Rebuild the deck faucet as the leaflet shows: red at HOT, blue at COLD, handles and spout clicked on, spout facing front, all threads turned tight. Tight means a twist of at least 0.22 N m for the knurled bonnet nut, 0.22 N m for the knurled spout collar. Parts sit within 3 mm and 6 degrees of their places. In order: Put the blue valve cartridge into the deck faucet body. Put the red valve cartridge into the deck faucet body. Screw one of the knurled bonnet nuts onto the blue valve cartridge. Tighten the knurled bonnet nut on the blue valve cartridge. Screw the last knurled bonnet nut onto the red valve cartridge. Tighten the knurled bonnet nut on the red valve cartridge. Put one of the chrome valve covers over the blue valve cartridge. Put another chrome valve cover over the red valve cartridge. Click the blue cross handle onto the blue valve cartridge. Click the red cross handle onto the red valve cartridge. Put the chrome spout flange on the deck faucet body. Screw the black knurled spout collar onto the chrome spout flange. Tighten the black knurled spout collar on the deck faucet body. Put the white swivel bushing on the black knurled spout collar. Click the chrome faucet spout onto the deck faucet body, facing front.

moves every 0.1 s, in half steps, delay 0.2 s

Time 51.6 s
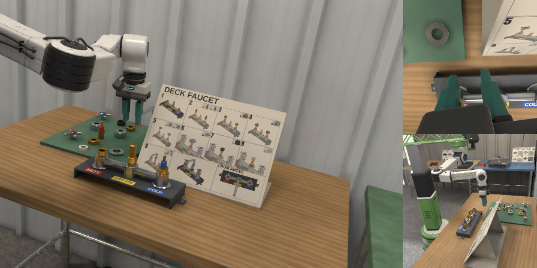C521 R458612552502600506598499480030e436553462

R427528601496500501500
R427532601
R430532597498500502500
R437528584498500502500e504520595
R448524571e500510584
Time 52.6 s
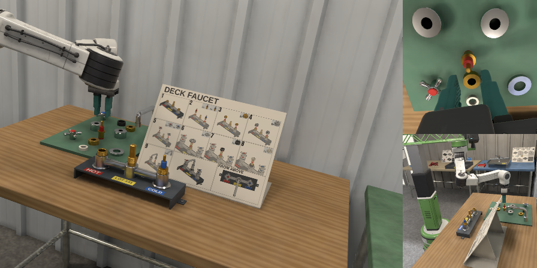C521 R428625593501600500598499480030e443562508

hold
R500522500
R500546500
R500556500
R500554500
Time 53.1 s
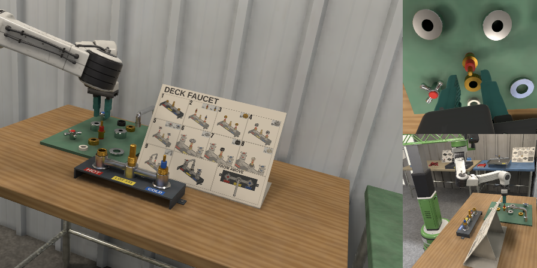C521 R428629594501600501598500480030e443563509

R502542500
R500530500
R500514500500500500500
hold
R500500500
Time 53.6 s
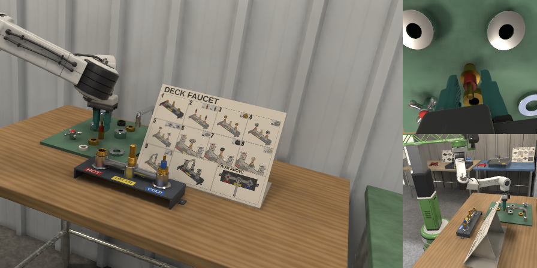C521 R428640594500600501598500480030e440570509

R500500500500500500470
hold
hold
hold
hold
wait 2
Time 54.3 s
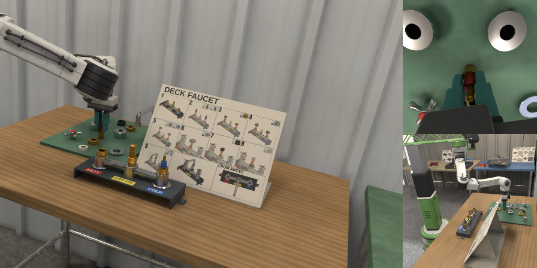C521 R428640594500600500598500480017e440571509

hold
R501478494
R503454484e511470486
R509438457
R516434428
R521440402
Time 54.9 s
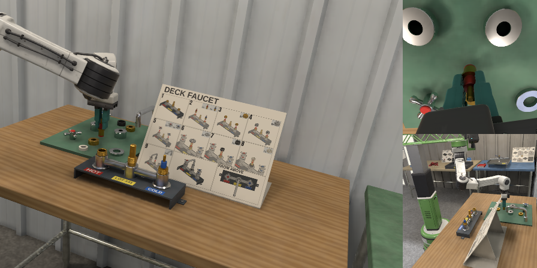C521 R428636592500600501598500480016e441568507

R526448391e498464387
R525458385e488466379
R526464381e477468380
R526470381e466472376
R528474381e457472380
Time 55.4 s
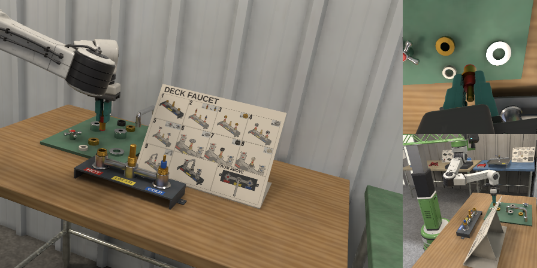C521 R434621568501600501598500480016e442559481

R526480383500500500500e448474390
R524486391e444478400
R520496410e450486421
R515506432e459492444
R509516459
